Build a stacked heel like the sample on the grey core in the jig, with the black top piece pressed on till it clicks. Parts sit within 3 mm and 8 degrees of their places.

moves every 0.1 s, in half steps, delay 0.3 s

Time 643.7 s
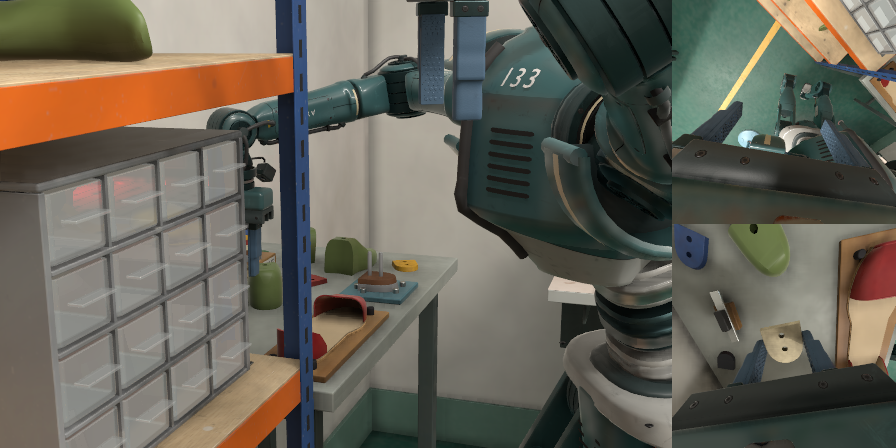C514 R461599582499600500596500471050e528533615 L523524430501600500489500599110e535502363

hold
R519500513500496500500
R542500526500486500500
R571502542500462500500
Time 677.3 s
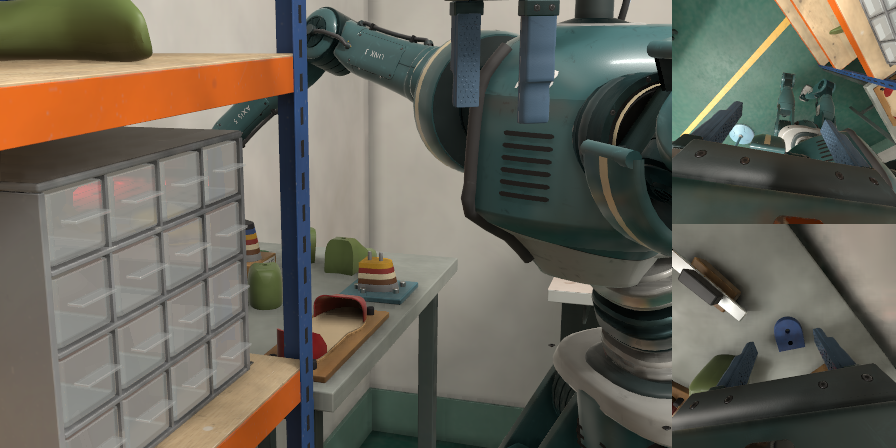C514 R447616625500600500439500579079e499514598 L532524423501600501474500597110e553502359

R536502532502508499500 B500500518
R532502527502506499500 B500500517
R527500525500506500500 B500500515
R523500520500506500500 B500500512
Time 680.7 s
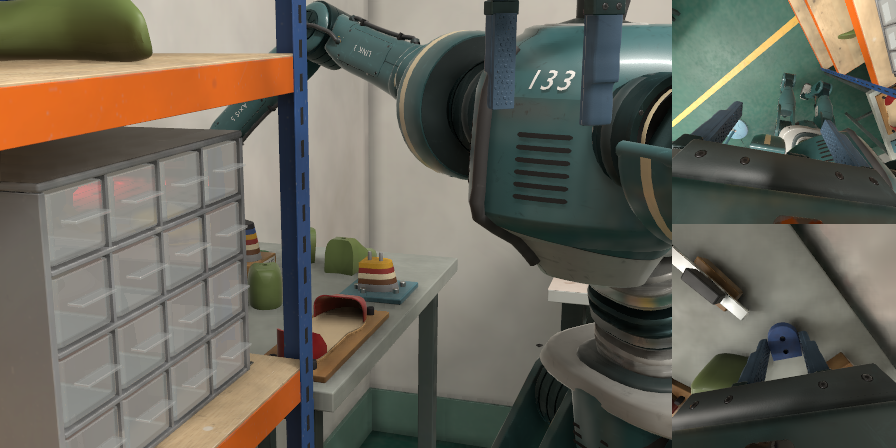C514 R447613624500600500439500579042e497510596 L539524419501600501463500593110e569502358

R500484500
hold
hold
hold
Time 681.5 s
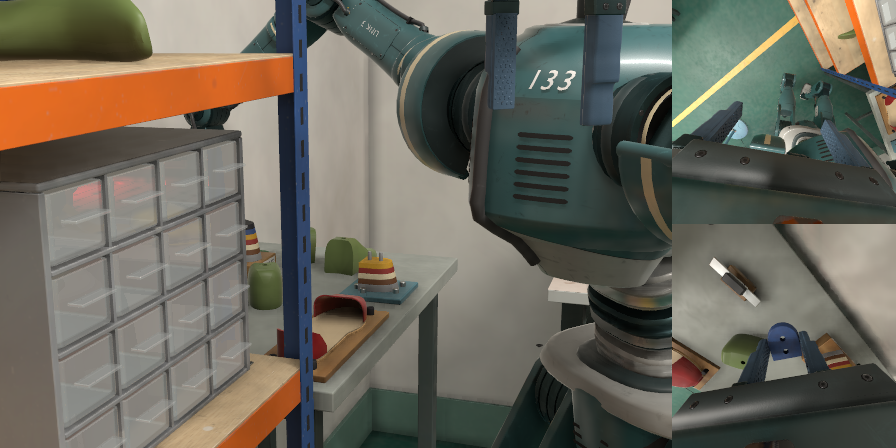C514 R447597624500600500440500580042e500499593 L539524419501600501463500593110e569502358

R540502501497590499500
R539500502499592498500
R539500502499592498500e485480473
R539500502500590500500
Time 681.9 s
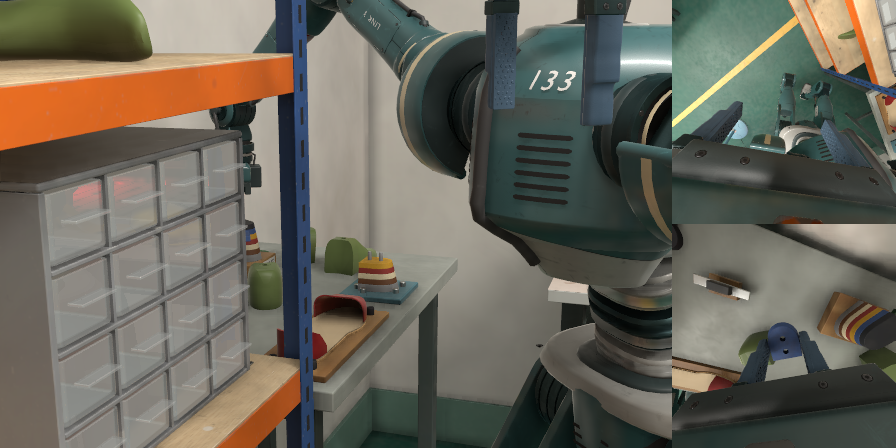C514 R458597625499600500491500600042e502492590 L539524419501600501463500593110e569502358

R537502503500590500500
R537500503499592498500
R539500502499592498500
R538500500500592500500
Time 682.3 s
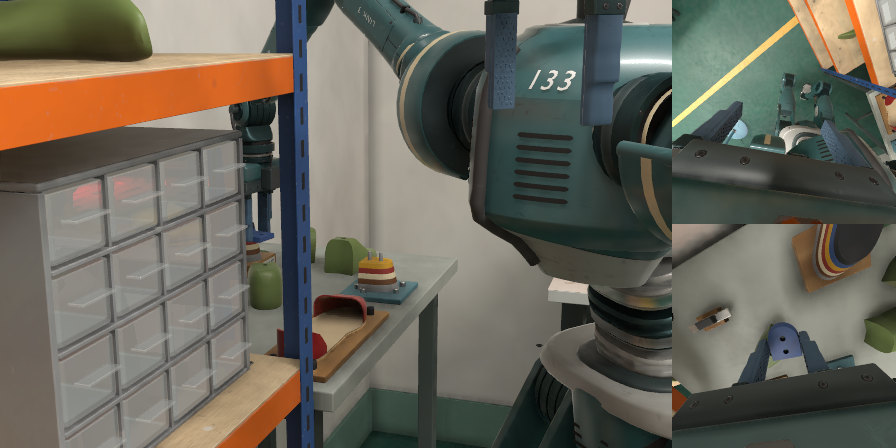C514 R467597625500600500558500582042e500488585 L539524419501600501463500593110e569502358

R538500500498592501500e484496482
R539500502497590499500
R539502502497590499500
R537502503499592498500
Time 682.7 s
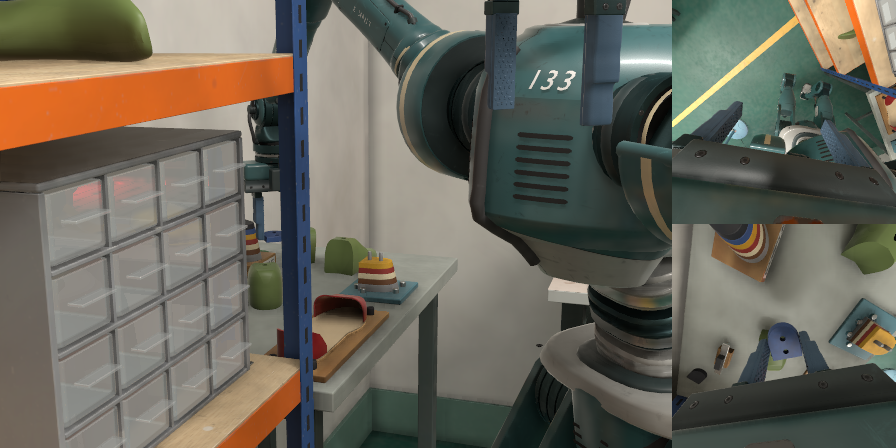C514 R475597626500600500597500524042e497486581 L539524419501600501463500593110e569502358

R539500502499592498500
R539500502500592500500
R538500500500592500500
R539500502497590499500e479512488
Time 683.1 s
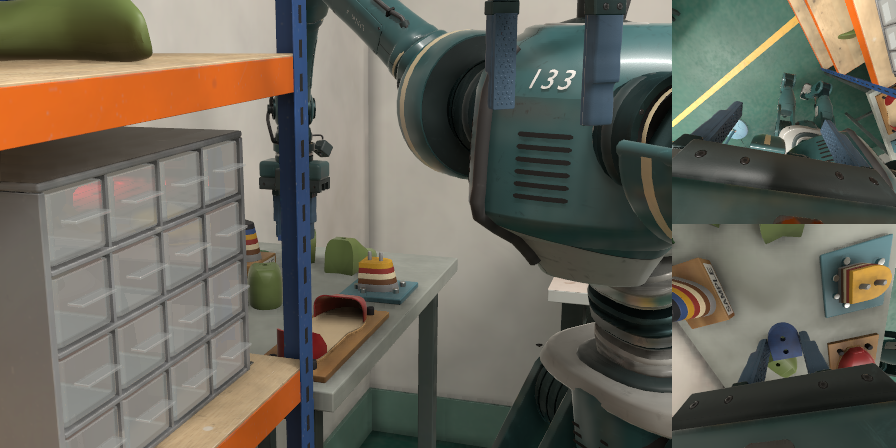C514 R484597626500600500589500455042e494486577 L539524419501600501463500593110e569502358

R537500503497590499500e478516490
R539502502499592498500e483514493
R545502502500592500500e486514496
R549502503498588501500
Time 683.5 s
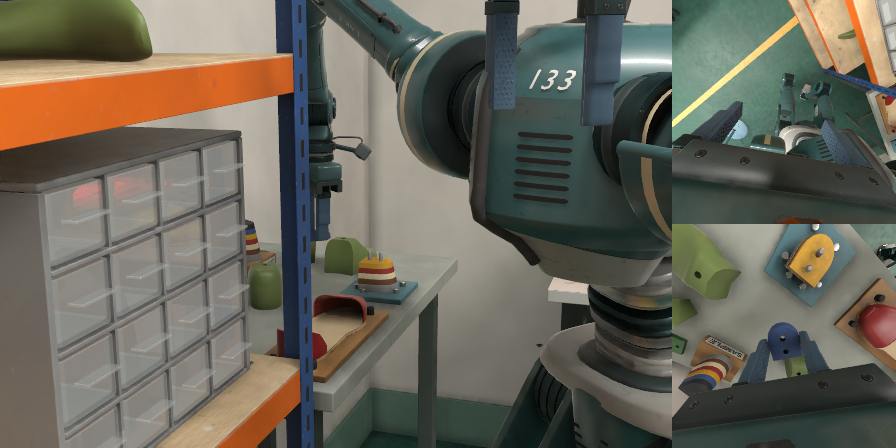C514 R492597627500600500539500408042e490487575 L539524419501600501463500593110e569502358

R545512502498560501500
R539522502499530498500
R523516501
R508504499500502500500
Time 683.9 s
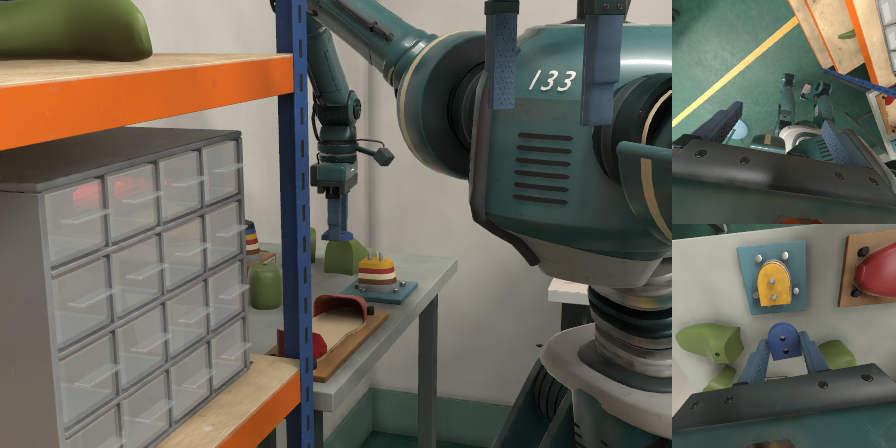C514 R502597627500600500473500404042e487490574 L539524419501600501463500593110e569502358

hold
R500500500
hold
hold
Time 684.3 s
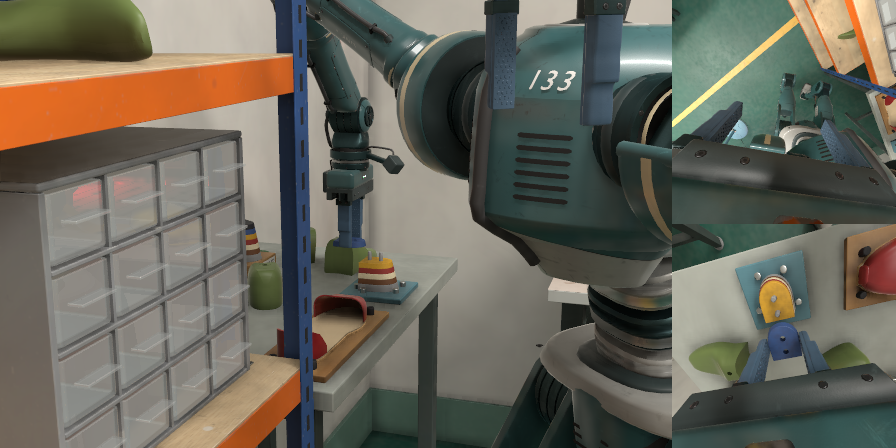C514 R506600627500600500465500406042e488492577 L539524419501600501463500593110e569502358

hold
R510500497
R521502493
R532504489
R536504488
R534504489
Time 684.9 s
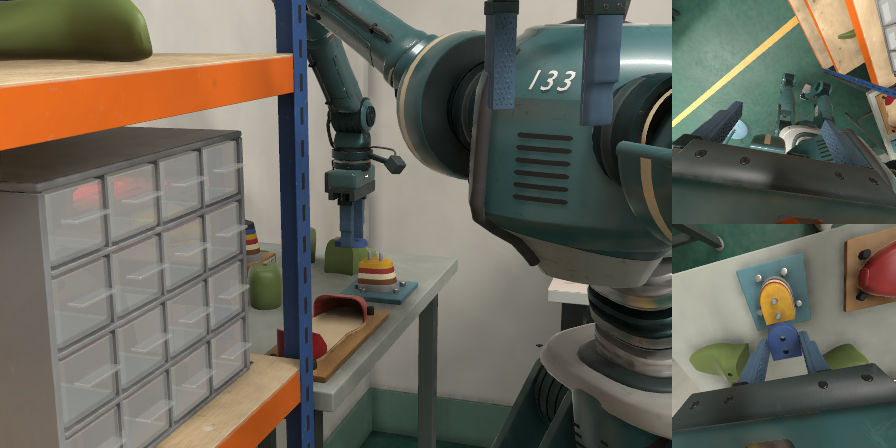C514 R508600627500600500465500406042e489492577 L539524419501600501463500593110e569502358

R526504489
R518504492
R510504497
R506504498
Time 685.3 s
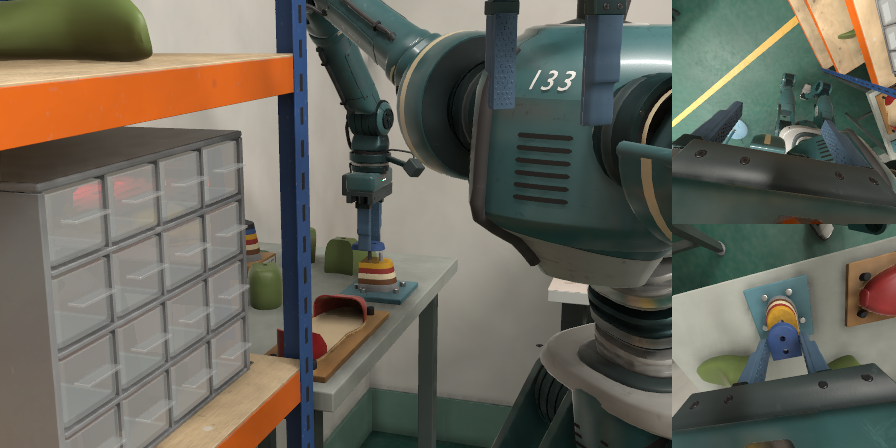C514 R515601624500600500465500406042e492490579 L539524419501600501463500593110e569502358

R502506499
R500510500
R498510501
R498506501
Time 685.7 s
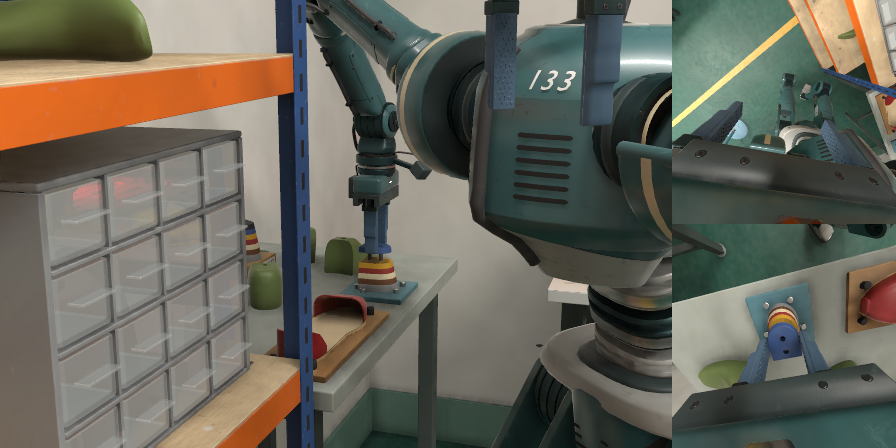C514 R517602624500600500465500406042e493490580 L539524419501600501463500593110e569502358

R500502500
hold
hold
R500506500
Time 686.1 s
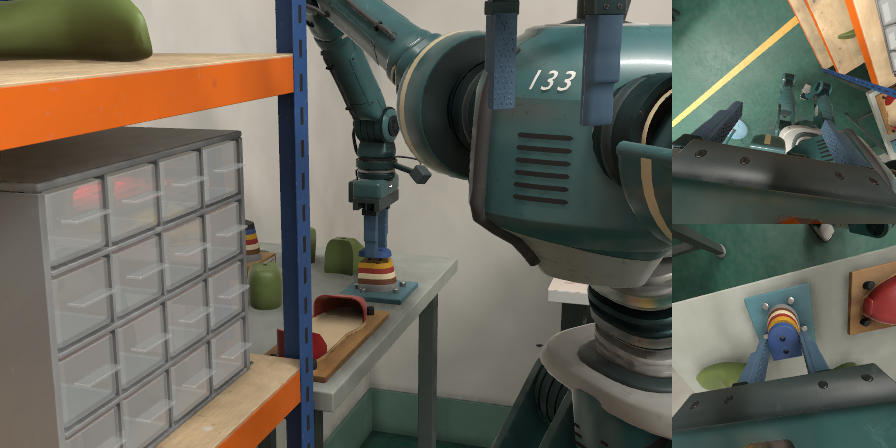C514 R517603624500600500465500406042e493491581 L539524419501600501463500593110e569502358

R500512500
R498512501
R498510501
hold
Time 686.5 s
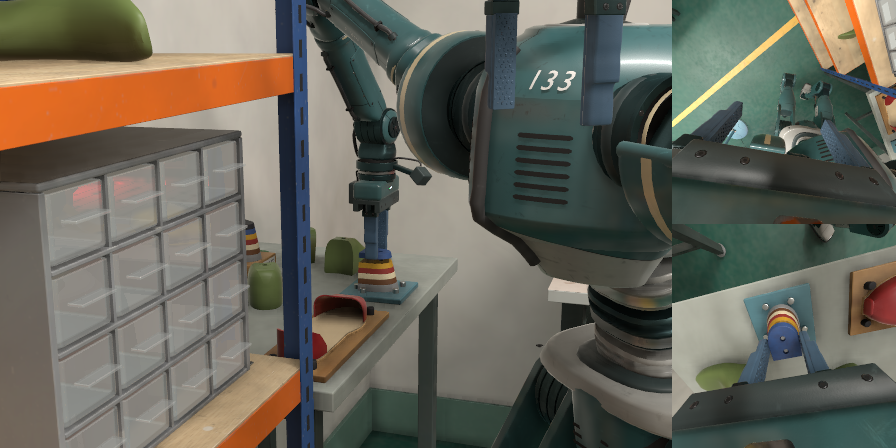C514 R517604624500600500465500406042e493491582 L539524419501600501463500593110e569502358

hold
hold
R500502500501500502540
R500502500501500502540
R500502500500500500540
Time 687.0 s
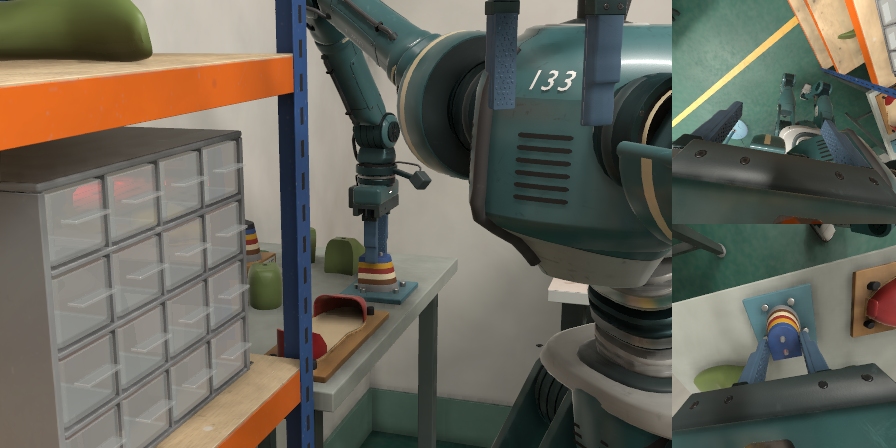C514 R517606624501600500465500406042e494492583 L539524419501600501463500593110e569502358

R500500500500500500540
R500500500500500500540
R500500500500500500539
hold
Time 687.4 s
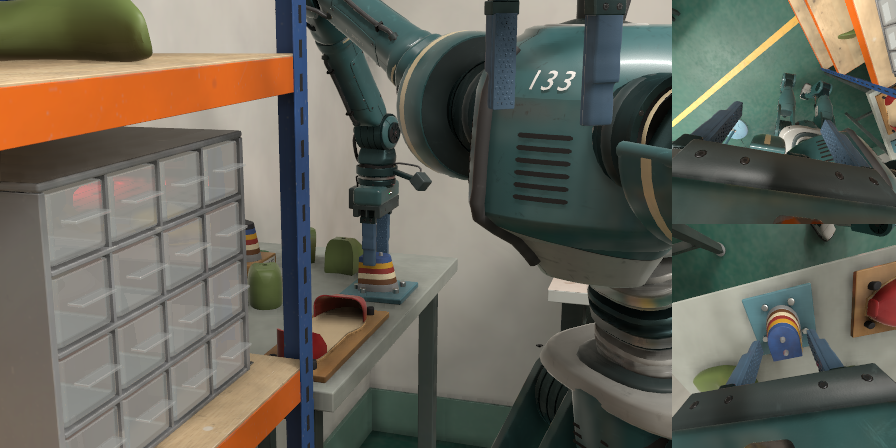C514 R517606624500600500465500406067e494492583 L539524419501600501463500593110e569502358

hold
hold
hold
R497486499
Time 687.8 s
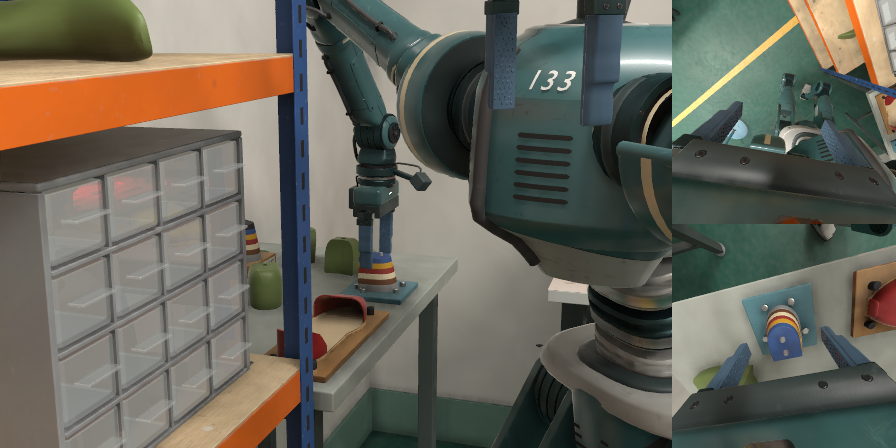C514 R517606624500600500465500406103e494492583 L539524419501600501463500593110e569502358

R495462497500498500500
R477454487500482500500
R444462470500456500500
R426476461500432500500e485470448
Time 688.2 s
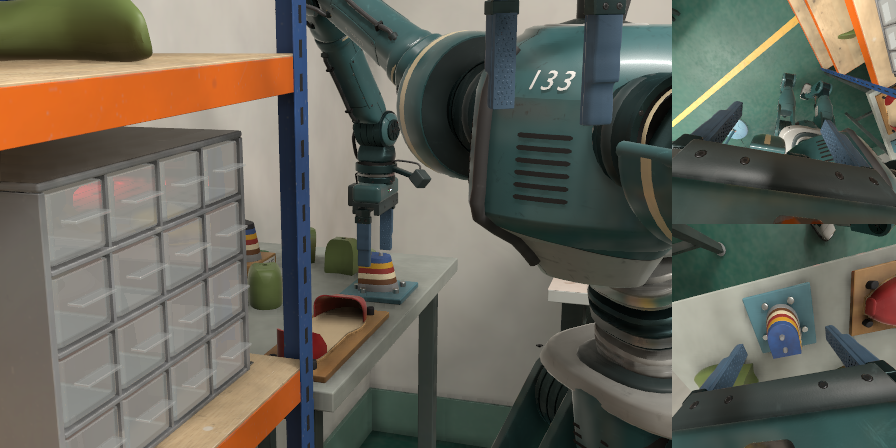C514 R517604624500600500466500406110e494491582 L539524419501600501463500593110e569502358

R431490462500418500500
R439498467500412500500
R441500469501412502500
R442500471501412502500
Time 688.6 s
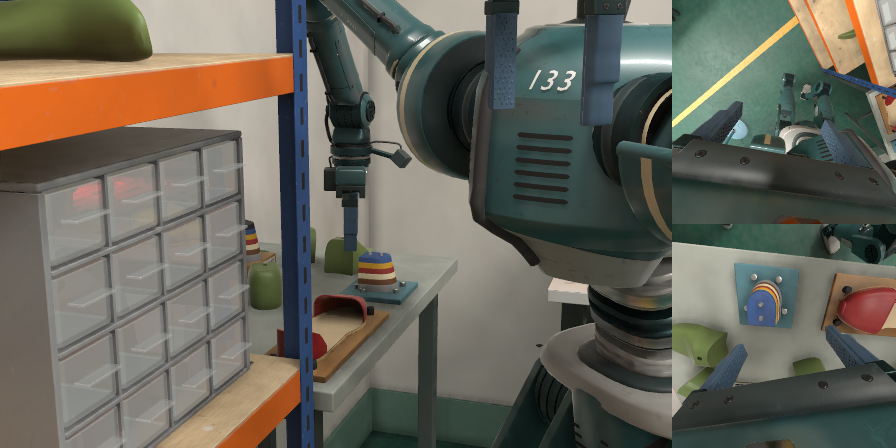C514 R505596617500600500504500400110e491484572 L539524419501600501463500593110e569502358

R443500468500410500500
R441498469503410501500
R442498471501412502500
R444500470500412500500
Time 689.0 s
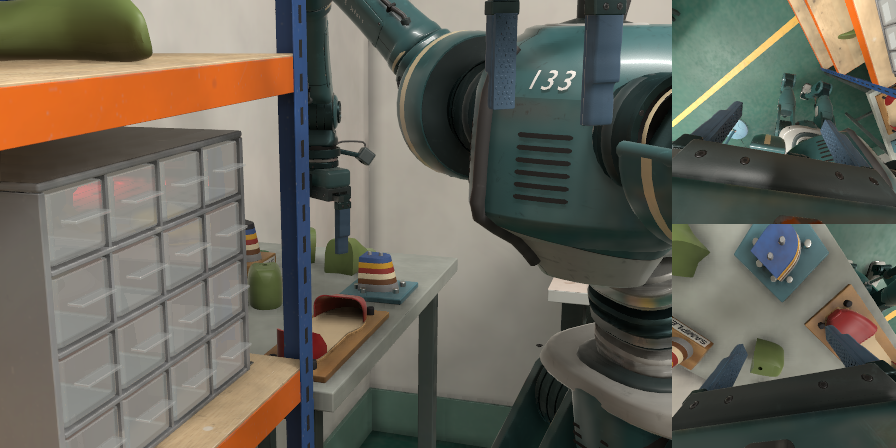C514 R492597610500600500567500426110e493480568 L539524419501600501463500593110e569502358

R441500469500412500500
R441498469501412502500e511496507
R442498471501410502500e520496523
R444500470501410502500e520502529
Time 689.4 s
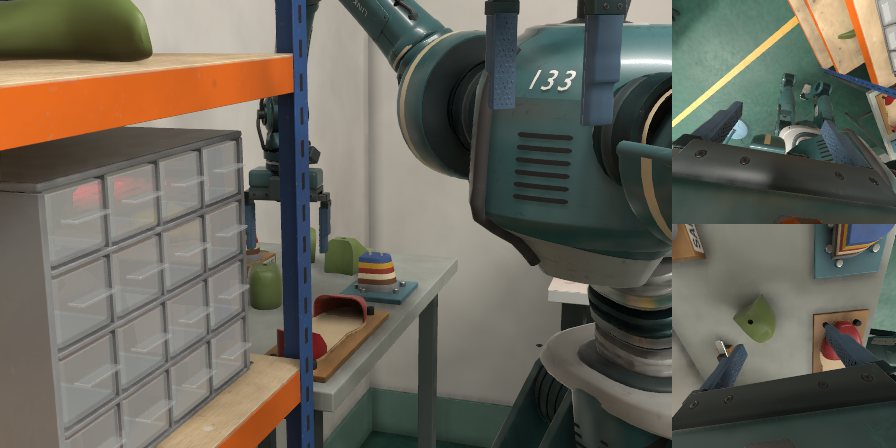C514 R479597603501600500599499486110e494478566 L539524419501600501463500593110e569502358

R444500470501412502500e513506525
R444500470502412499500e509512527
R442500471502412499500
R442498471501412502500
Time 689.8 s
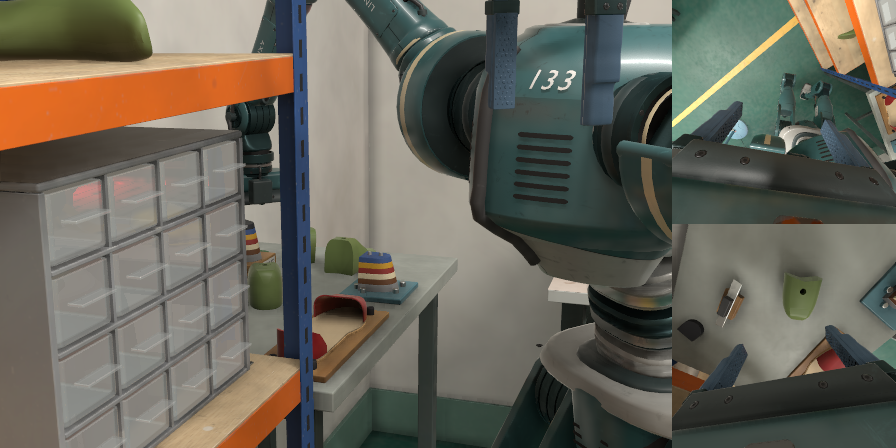C514 R466597596500600500585500552110e496478570 L539524419501600501463500593110e569502358

R444498470501412502500
R443500468500412500500
R442500471500410500500
R442500471500410500500
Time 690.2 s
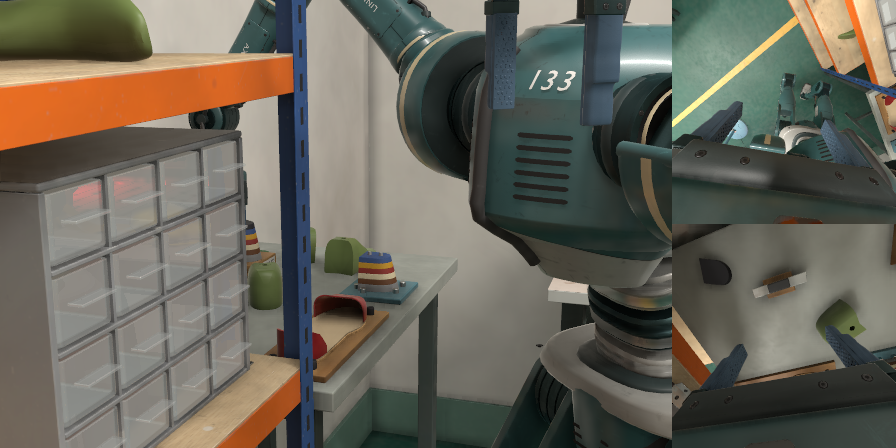C514 R453596589500600500532500595110e497481574 L539524419501600501463500593110e569502358

R441500469501412502500
R434504465501418502500e470538504
R421512458500426500500
R431526464500448500500
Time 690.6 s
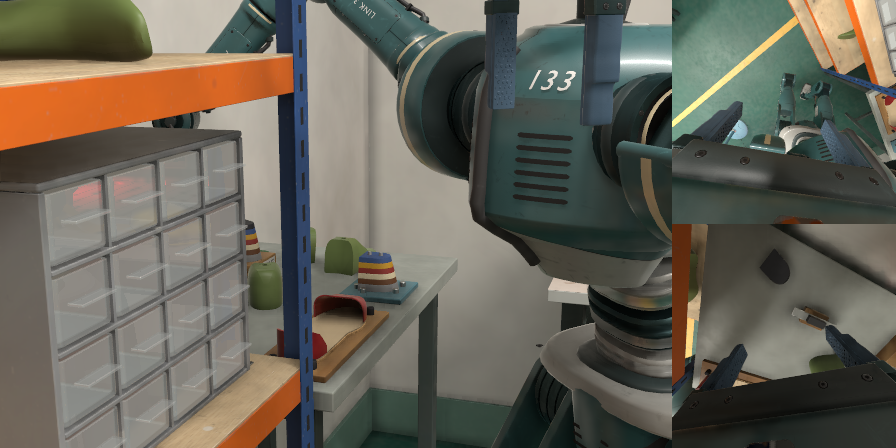C514 R440596583500600500464500593110e494487579 L539524419501600501463500593110e569502358

R460538480501478502500
R485534492
R497518497
hold
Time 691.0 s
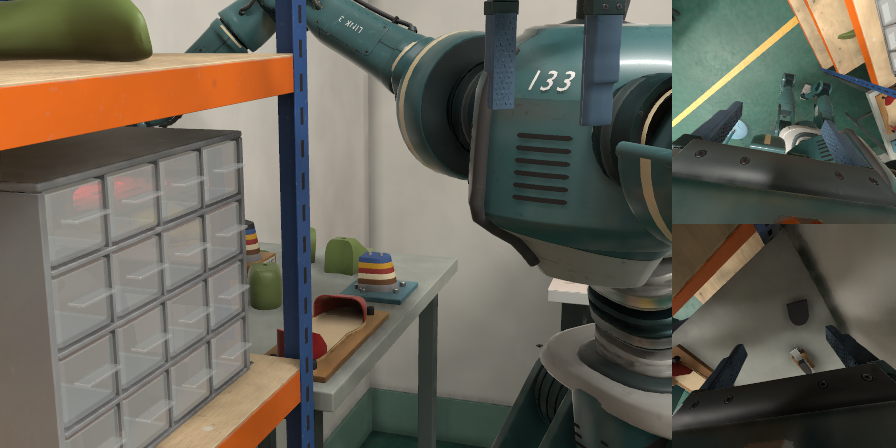C514 R425601575500600500426500567110e485497578 L539524419501600501463500593110e569502358

hold
hold
hold
R500520500
R500540500
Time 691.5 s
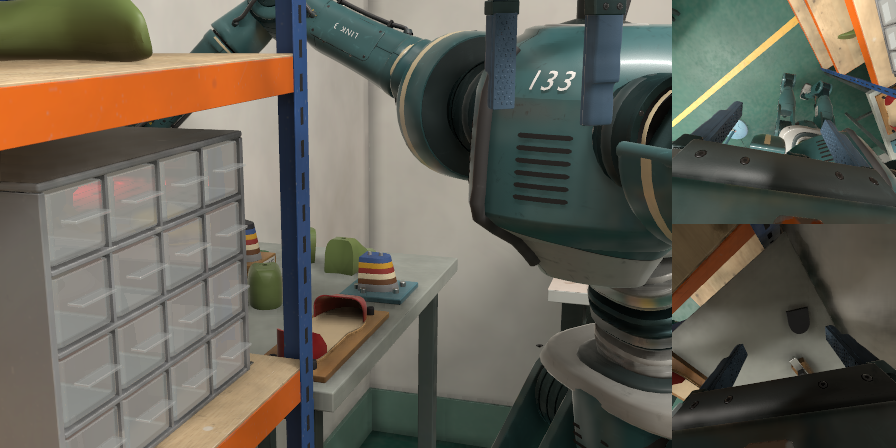C514 R424604574500600500426499567110e482501577 L539524419501600501463500593110e569502358

R501556502499500498500
R500564500
R500554500
R500536500
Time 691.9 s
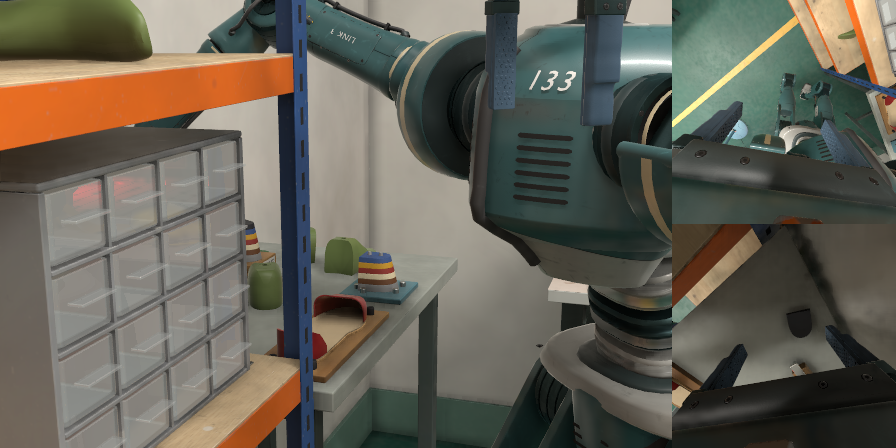C514 R424610574500600500426500567110e481503577 L539524419501600501463500593110e569502358

R500518500
R500508500
hold
hold
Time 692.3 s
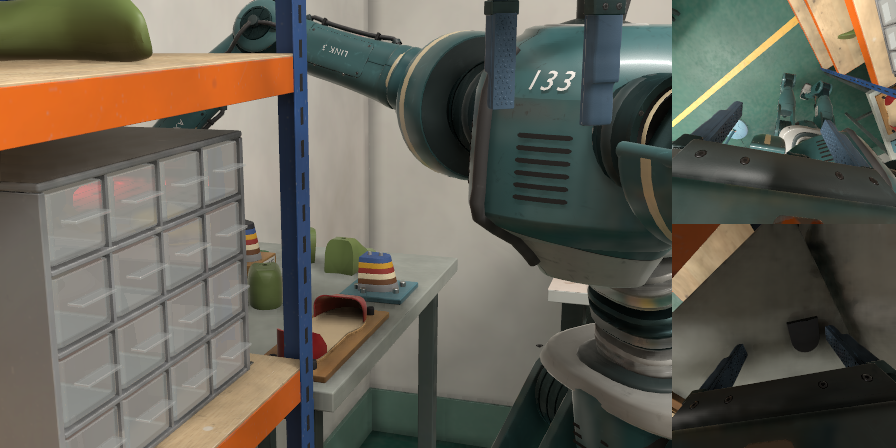C514 R425620574500600500426500567110e477511576 L539524419501600501463500593110e569502358

hold
R500500500
hold
hold
R500504500
R500506500
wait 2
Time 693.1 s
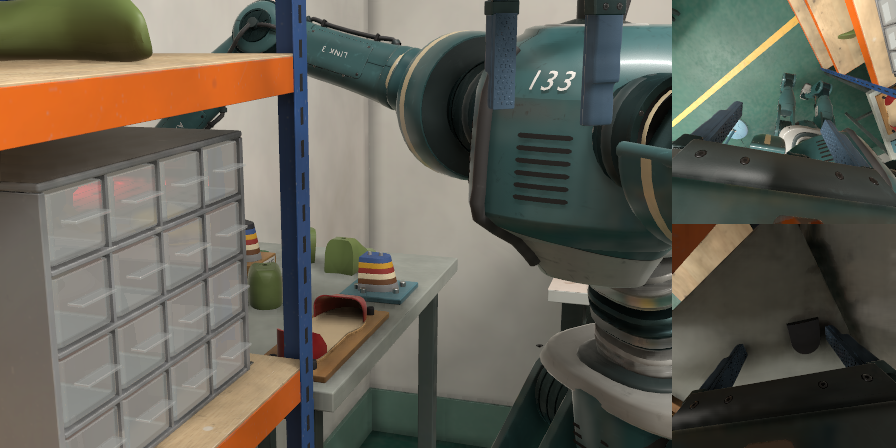C514 R424621574500600500426500567110e477512576 L539524419501600501463500593110e569502358

R500502500500500500460
R500502500500500500460
R500502500501500502460
R498502501501500502460
R499502503500500500460
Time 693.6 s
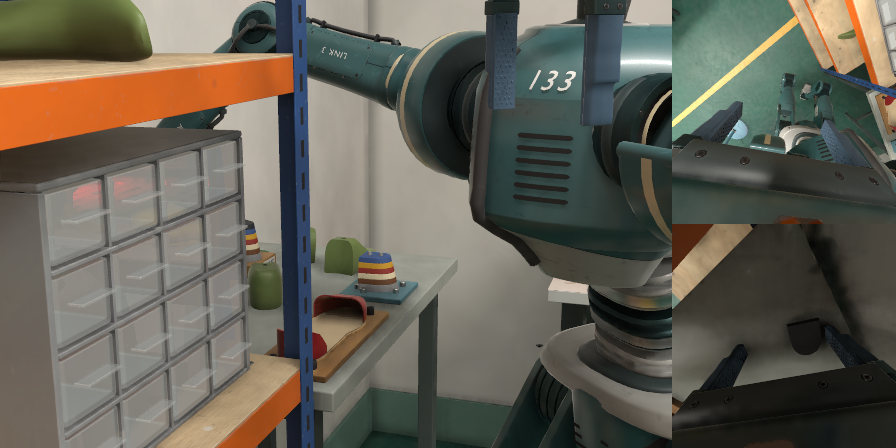C514 R424622574500600500426500567105e477512576 L539524419501600501463500593110e569502358

R499502503500500500460
R500502500500500500460
R500502500500500500467
hold
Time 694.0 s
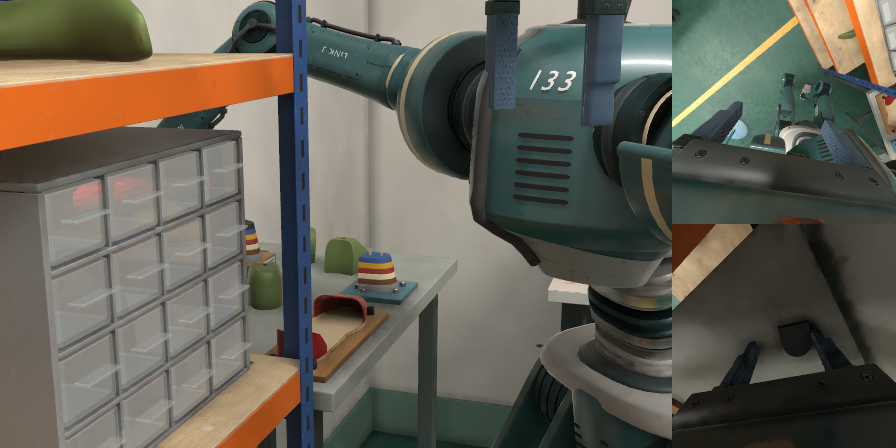C514 R424622574500600500426500567069e477512576 L539524419501600501463500593110e569502358

hold
hold
hold
R500488500
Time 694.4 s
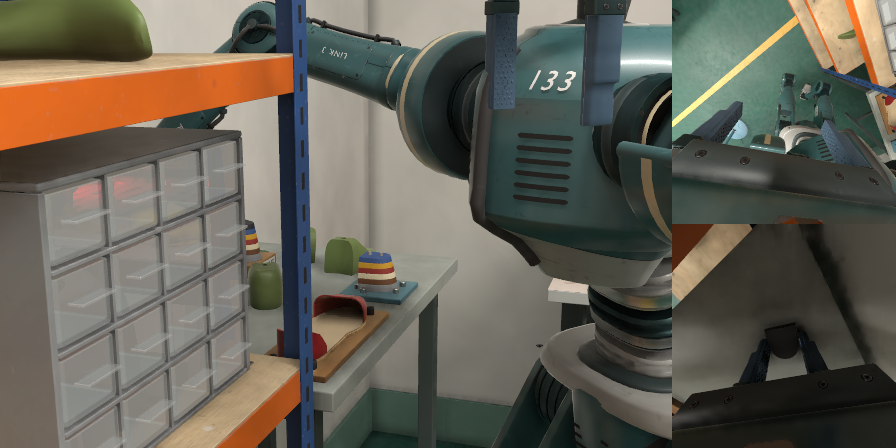C514 R424622575500600500426500567040e477512576 L539524419501600501463500593110e569502358

R500464500
R500432500
R502404499
R502404499
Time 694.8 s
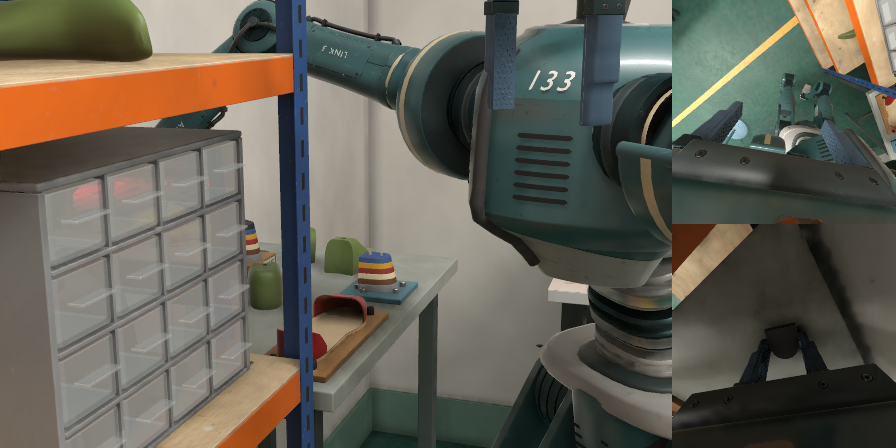C514 R424620575500600500426500567040e477511576 L539524419501600501463500593110e569502358

R500424500e522454497
R500454500
R500482500
hold
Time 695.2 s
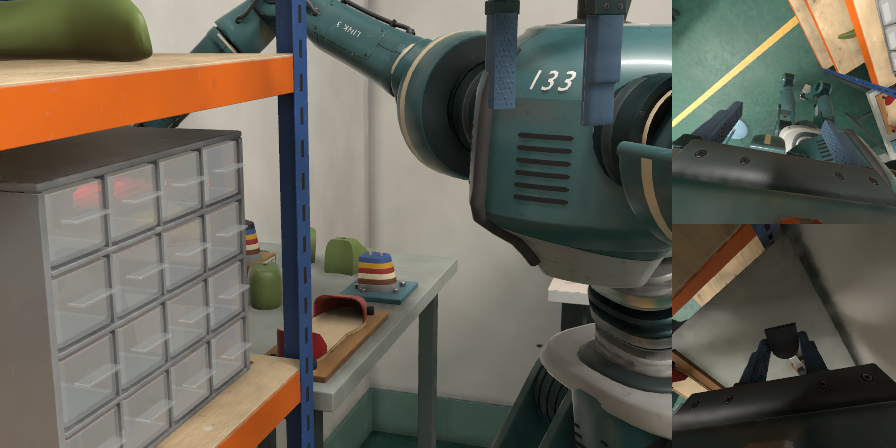C514 R424601574499600500426500567040e484500578 L539524419501600501463500593110e569502358

hold
hold
R525500511500502500500
R554500524500508500500
R582500538500520500500
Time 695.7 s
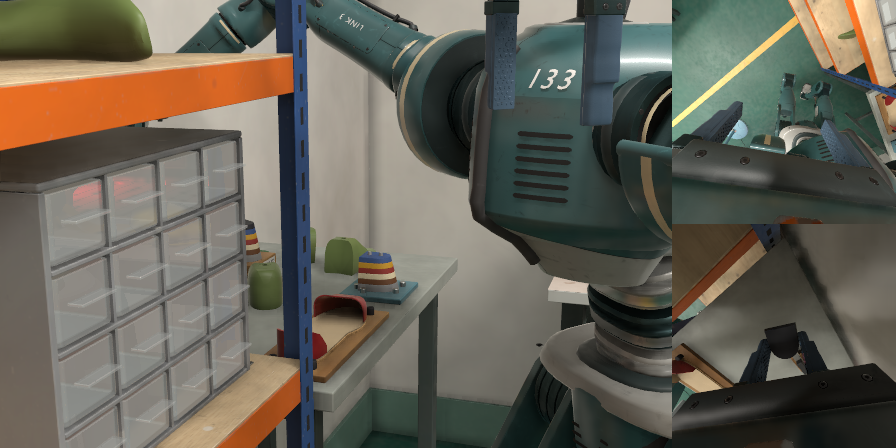C514 R424597575500600500426500567040e485496577 L539524419501600501463500593110e569502358

R604502548500532500500
R614502551500540500500e563452513
R614500553499544498500e559454502
R615500555499548498500e558460502
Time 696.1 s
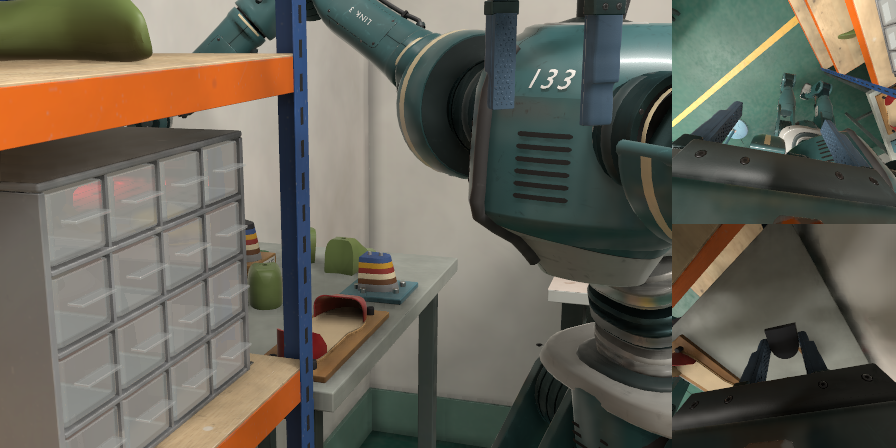C514 R435597580500600500431500572040e492492582 L539524419501600501463500593110e569502358

R617502554499548498500
R616502552501546497500
R614502553501546497500
R615500555499548498500
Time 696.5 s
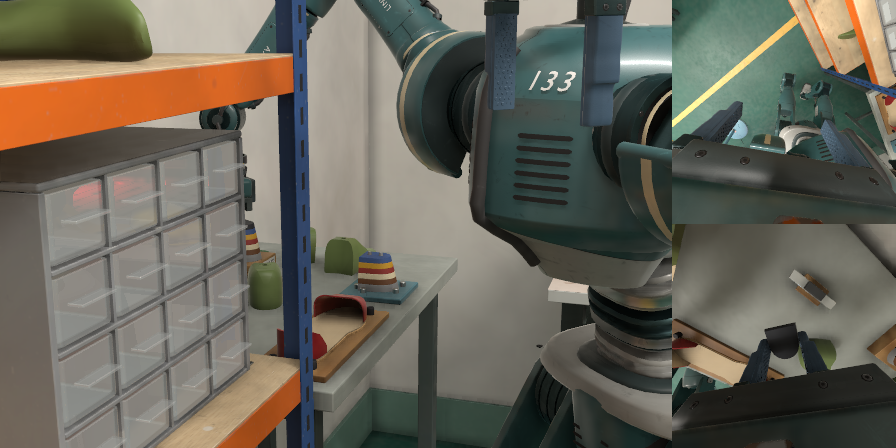C514 R460597591499600499459500591040e507482584 L539524419501600501463500593110e569502358

R617500554499548498500
R617500554499546498500
R614500553501544497500
R614502553501538497500
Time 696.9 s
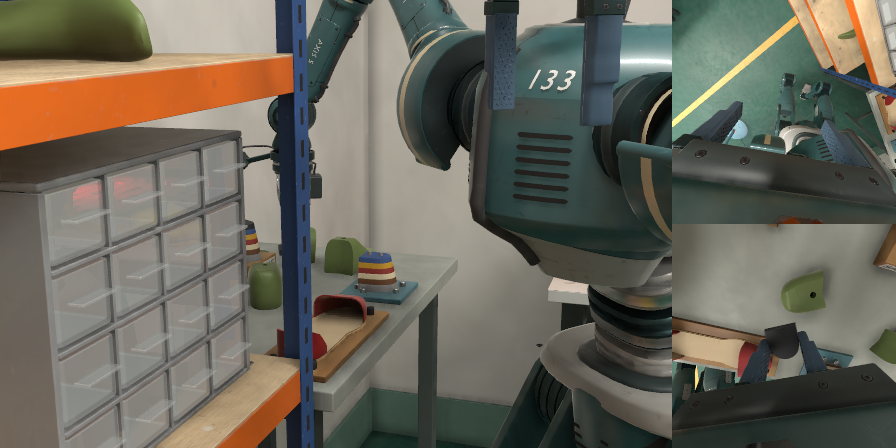C514 R486597603499600500494500600040e520477586 L539524419501600501463500593110e569502358

R607504551502530499500
R580514537500518500500
R547520522499506498500
R521514512
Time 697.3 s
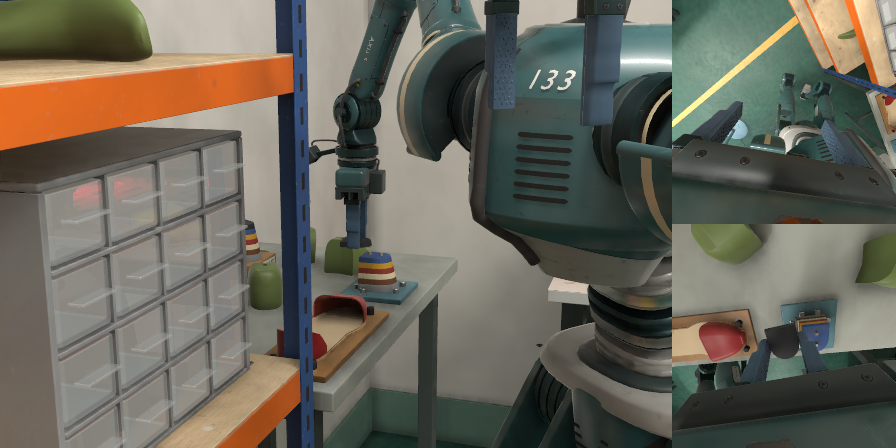C514 R511597615500600500527500596040e535476588 L539524419501600501463500593110e569502358

R506504504
hold
R500500500
hold
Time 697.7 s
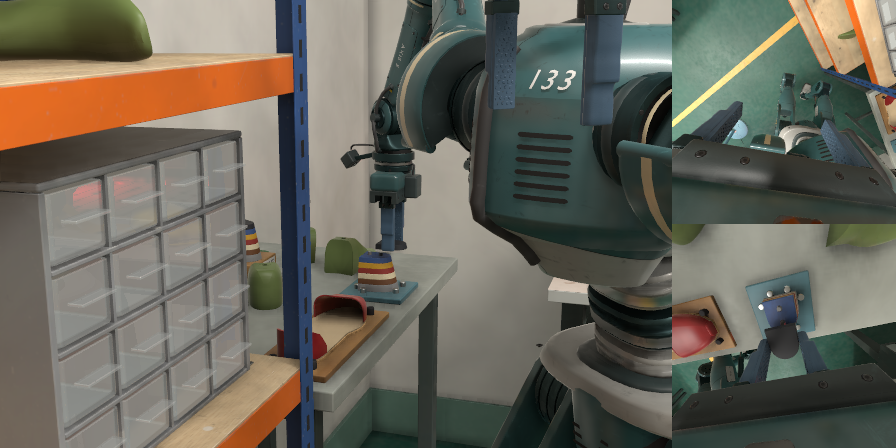C514 R523600620500600499535501594040e542478591 L539524419501600501463500593110e569502358

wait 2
R490502503
R480504509500502500500
R474504511
R472504511
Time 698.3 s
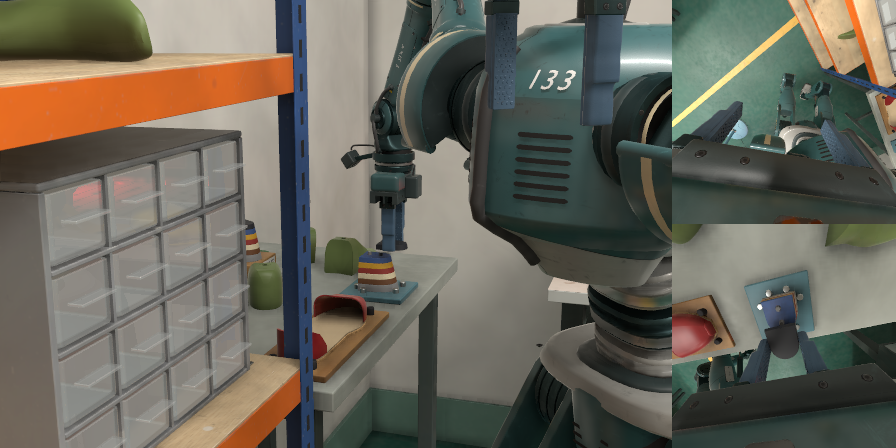C514 R523600621500600500534500594040e542478591 L539524419501600501463500593110e569502358

R478506509
R485506507
R493506504
R498508501
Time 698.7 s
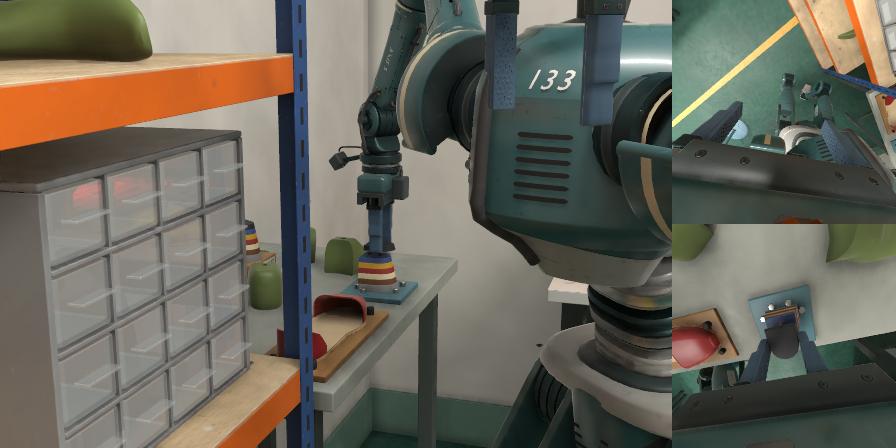C514 R518601623500600500535500594040e538480592 L539524419501600501463500593110e569502358

R500508500
R500508500
R500510500
R500512500
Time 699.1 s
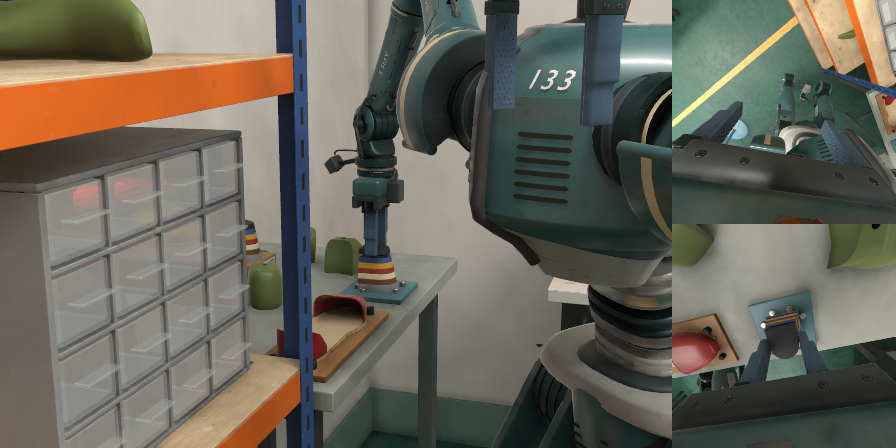C514 R517603623500600500535500594040e537482594 L539524419501600501463500593110e569502358

R500514500
R499516498
hold
R499518498
